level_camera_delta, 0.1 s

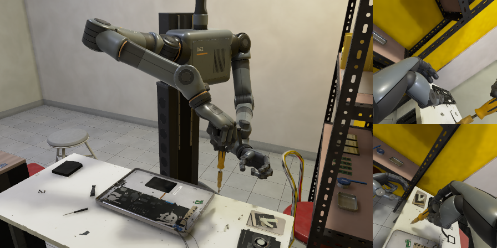R 104 378 740, 3 100 -4, 81 -5 -59, 6, tips 17 31 123, 25 62 124, 6 45 63, -14 43 56. L 214 485 793, -45 0 -90, -90 1 45, 40, tips 16 -18 123, 26 -75 124, 6 -75 124, -13 -40 67. Camera 582, 0 38 92, 100 -1 0

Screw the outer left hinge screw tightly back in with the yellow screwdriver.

R495507501500482499494t504515495i499486495m500500500r500500500 L500500500500500500501t500500500i500500500m500501500r500500499
